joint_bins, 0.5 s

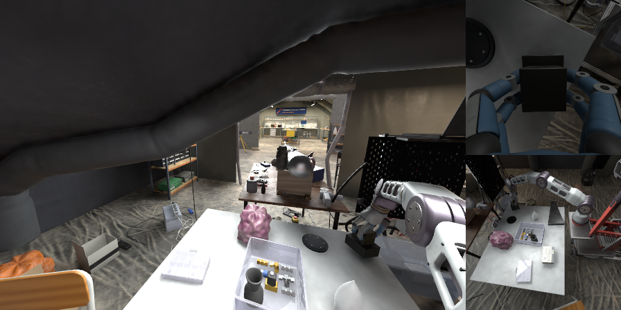R joints 20 64 43 11 62 43, 1097 -233 825, 24 10 -97, 40 -92 0, 53, tips 19 -34 146, 18 35 146, -18 35 146, -18 -34 146. Torso joints 309. Base. Camera 333 212 1335, 95 23 -21, 24 -97 0

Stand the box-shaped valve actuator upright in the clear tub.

119 76 193 130 121 102 77 128 124 131 128 133 132 128 133 132 128 123 132 128 128 128 128
